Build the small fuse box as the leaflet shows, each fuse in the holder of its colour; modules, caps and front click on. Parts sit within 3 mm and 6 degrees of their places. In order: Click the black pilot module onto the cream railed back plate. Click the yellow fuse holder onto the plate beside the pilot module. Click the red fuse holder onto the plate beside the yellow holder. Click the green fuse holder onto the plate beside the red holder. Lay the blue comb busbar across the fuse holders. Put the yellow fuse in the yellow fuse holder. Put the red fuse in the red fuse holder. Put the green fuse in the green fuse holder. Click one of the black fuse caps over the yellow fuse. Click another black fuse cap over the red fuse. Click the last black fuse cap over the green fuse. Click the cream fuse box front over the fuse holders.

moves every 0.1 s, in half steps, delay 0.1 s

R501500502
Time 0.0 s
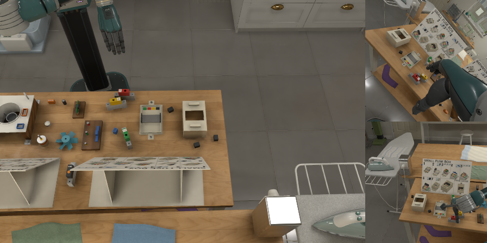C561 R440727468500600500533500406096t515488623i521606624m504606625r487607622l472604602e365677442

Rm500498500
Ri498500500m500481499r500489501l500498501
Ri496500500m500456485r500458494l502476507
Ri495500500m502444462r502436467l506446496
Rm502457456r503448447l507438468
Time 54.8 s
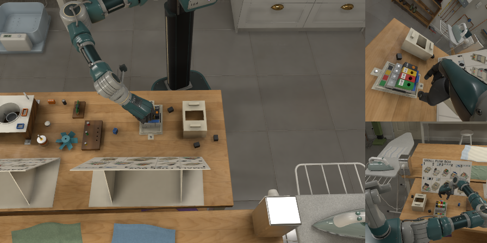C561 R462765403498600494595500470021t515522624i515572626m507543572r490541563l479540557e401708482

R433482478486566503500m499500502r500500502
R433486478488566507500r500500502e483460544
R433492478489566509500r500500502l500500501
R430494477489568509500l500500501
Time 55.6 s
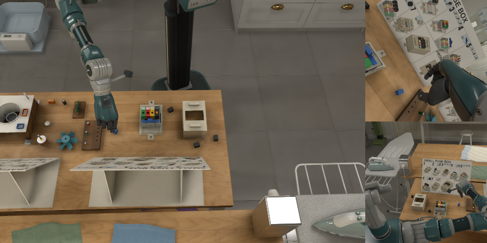C561 R431762391477597489528496404021t515522624i515572626m506543574r490541566l478540559e398698491

R430516472495568515500
R432522471498566516500
R437530474500562515500
R443538478501556513500
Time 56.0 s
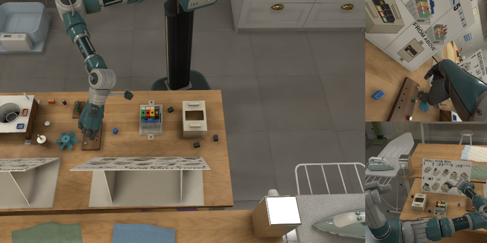C561 R416767385465594501482494402021t515522624i515572626m506543574r490540566l479539560e401708483

R457542485500544511500
R473542492501530508500
R487534499502516506500
R494522502
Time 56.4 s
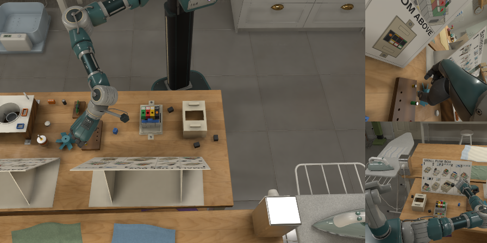C561 R409774383462592510460493409021t515522624i515572626m506543574r490540566l479539560e404716477

R499510503
hold
hold
hold
R502510504t500505500i500494500
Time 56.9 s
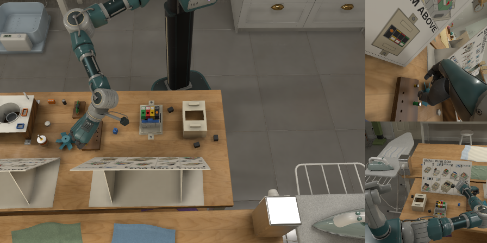C561 R408777383461592510459493409021t515522624i515572626m506543574r490540566l479539560e405718476

R502520504
R503522503t500505500i500493500
R503516503t500504500i500493500
R502510504t499504500i500493500
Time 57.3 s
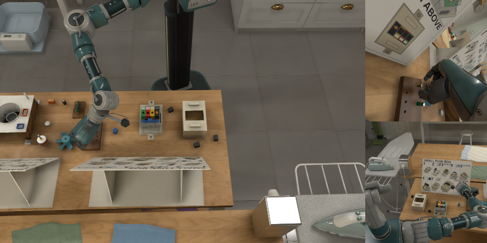C561 R409780383461592510459493409014t515526624i515567626m506543574r490540566l479539560e406719476

R499506503t500504500i501493500
Rt500504500i501493500
Rt500504500i501493500
Rt500505500i500493499
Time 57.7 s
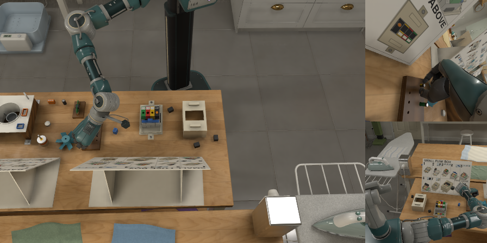C561 R408782383461592510459493409004t515531624i516557626m506543574r490540566l479539560e406719476

Rt500505500i500494499
Rt500506500i500498500
Rt501505498i501495498r500500499l500500499
R502494504i501493497m501500497r500500497l500500498
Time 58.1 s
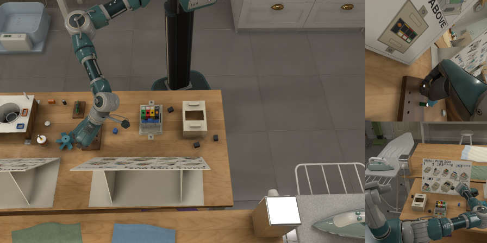C561 R408782383461592510459493409000t514533625i516554626m506543574r490540566l479539560e406719476

R502488504l500500497
R503478503i501497499m500500497r500500497
R506470504m500500497r500500497l500501498
R520462511500496500500
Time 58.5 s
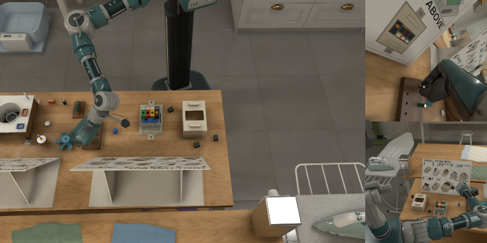C561 R409780383461592510459493409001t514531625i517550625m507543571r490540563l479539557e406719476

R541456522500492500500
R568454535500486500500
R592454545500480500500
R603460551500478500500
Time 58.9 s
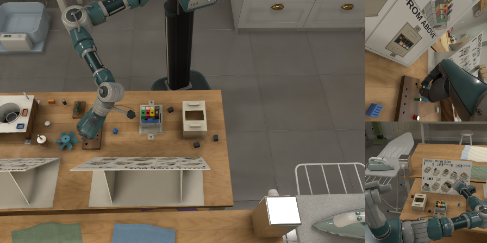C561 R417771387461592508465493407001t514531624i517550625m506543569r490540561l479540556e404715478

R605466552500478500500t502507499i499500500m500501499r500501499l500500499
R607472551502476499500
R609476551502476499500t503508498i500499499e507504486
R610482552502476499500t502509498i500497499m500500499e515514479
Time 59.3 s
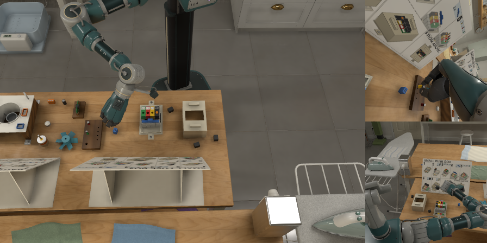C561 R442763399460592500483493402001t515532625i517551626m506544568r490541560l478540555e404714478

R609486551500476500500t502508498r500500499l501501499e516524476
R602494549502478499500m500500499
R591498543502482499500m500500499
R570508534500486500500t501506499
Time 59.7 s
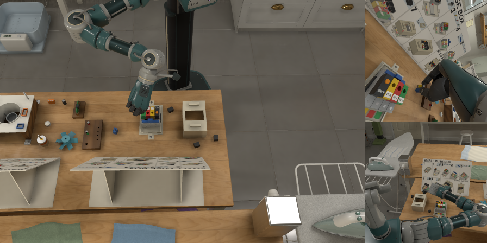C561 R462761408460592494498493400000t515532624i517551626m506544567r490541560l479541554e407718473

R551516525500488500500i500498499
R531518518m500500501
R515514509
R506508504r500500501l500499501
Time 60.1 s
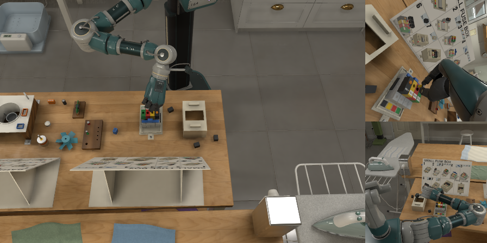C561 R473764413461592491507493400001t515532625i517551625m506544567r490541560l479541554e412724469

hold
R501498502500498500500
hold
hold
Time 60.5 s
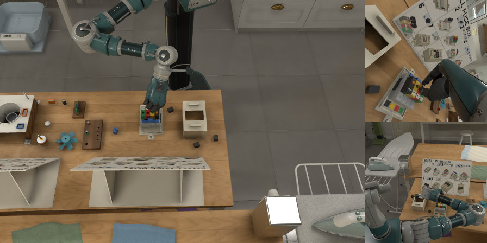C561 R474765413461592491508494400001t515532625i517551625m506544568r490541561l479540555e412724469

R501500502
R499502498
hold
hold
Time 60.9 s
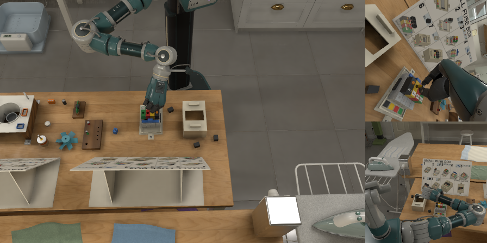C561 R474766413461592491508494400001t515532625i517551625m506544568r490541561l479540555e412724469

R502502504
R502506504
R501506502
R501506502
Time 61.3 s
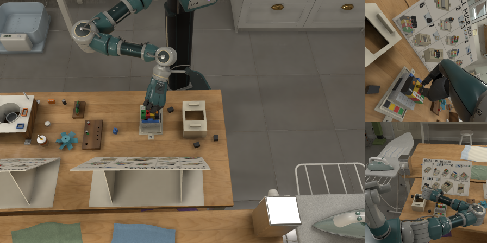C561 R474767413461592491508494401001t515532625i517551625m506544568r490541561l479540555e412725469

hold
hold
hold
R503504503
R503508501501502502500
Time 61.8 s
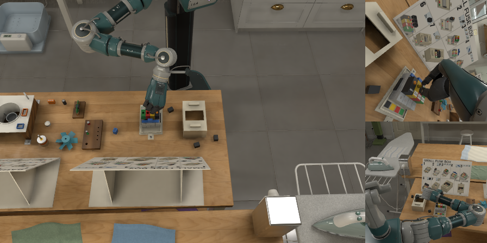C561 R474767413461592491508494401001t515532625i517551625m506544568r490541561l479540555e412725469

R503508501
R503506501501500502500
R503504501501500502500
hold
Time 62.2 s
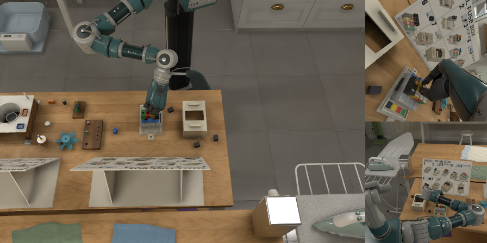C561 R474769413460591492507494400001t515532625i517551625m506544568r490541561l479540555e413726469

hold
Rt501503499i500499500
R501502502t501500500i500501500
Rt500499500
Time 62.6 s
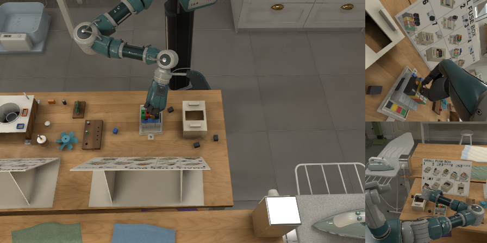C561 R474769413460591493507495400001t514532625i517551625m506544568r490541561l479540555e413726468

Rt501498500i500502500
Rt500497500i499503501
R500498504t501497500i499504501
R500482504t501491500i497517501m500500503r500500502l500500502
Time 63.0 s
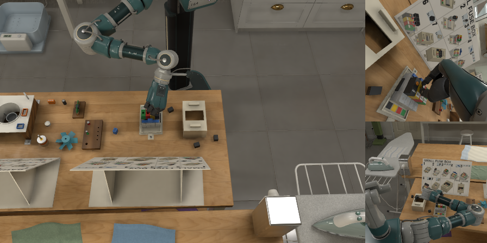C561 R474769412460591493507495400003t514530625i516552626m506544568r490541561l479540555e413726468

R494464502500498500500t502485500i498522500m500499504r500499503
R466458501500492500500t501487500i499518499m500500505r500499504
R430464498500484500500t500494500i500509499m500500502l500500502
R395476497499478498500t499501499m500500502
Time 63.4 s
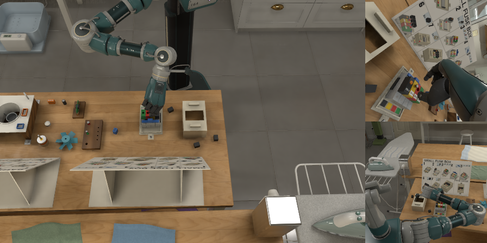C561 R469763412460591491511495401026t515516625i515572626m506544572r491540564l478540557e406717475

R377488496499474498500t500504500m500500502r499500502l500500502
R370500494499472498500t500505500e457362623
R370508493499472498500t500503500r500500501e479388608
R368516493498472496500l501499501e495414584
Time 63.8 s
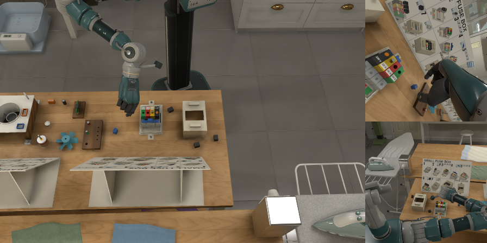C561 R446761410462591484528495404024t515519624i515573626m507544574r490540566l478540559e397695493

R370524494498472496500
R382534496499474498500
R401542495497478499500
R429544496497486499500
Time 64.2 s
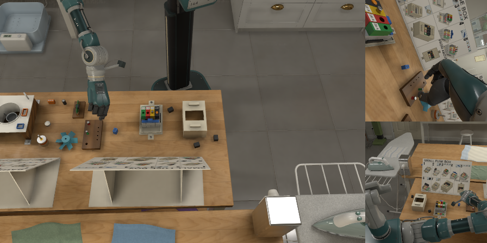C561 R419766408467592477547494412022t515521624i515573626m507544574r490540566l479539560e397680506

R456542498497492499500
R481534501500494500500
R496524502
R503512501
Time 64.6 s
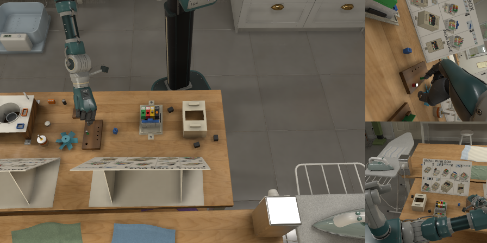C561 R408775407470592473554493416022t515521624i515573626m507544574r490540566l479539560e398679502

hold
hold
hold
R503508503t500504500i500493500
R504518500498500501500
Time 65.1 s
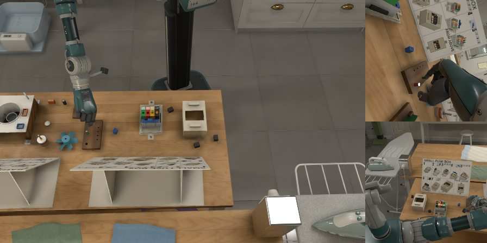C561 R408776406470592474554494416022t515521624i515573626m507544574r490540566l479539560e398681501

R506520500t500504500i500493499
R506516500t500504500i500493499
R504510500500498500500t500504500i500494500
R503506503t500504500
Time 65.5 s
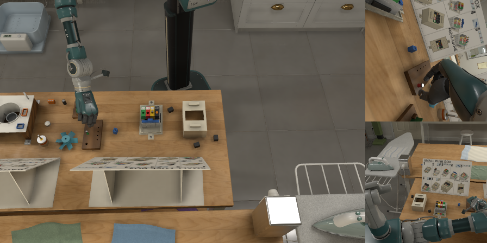C561 R408780406470591473554493416014t515525624i515565625m507544574r490540566l479539560e396686502

Rt500504500i501496500
Rt500504500i501494500
Rt500504500i501494500
Rt500505500i501495500
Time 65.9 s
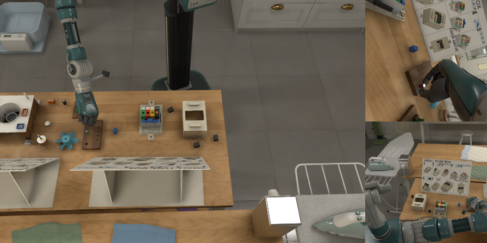C561 R408781406470591473555493417005t515531624i516558626m507544574r490540566l479539560e396686501

Rt500505500i501494500
Rt500501499i500497499
R502496504t500505498i500493497m500500498r500500498l500500498
R502490504i501494497m500500497r500500497l500500497
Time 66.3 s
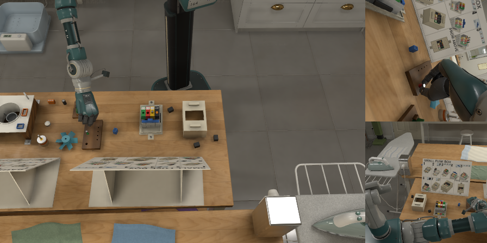C561 R408781406470591473555493417002t515532625i516554626m507544574r490540566l479539560e396686501

R503480503t501507498i501494498
R508470503500502500500m500500497r500500497l501500497
R526462505500506500500m500500497r500500497
R548456506500510500500m500500497l500501498
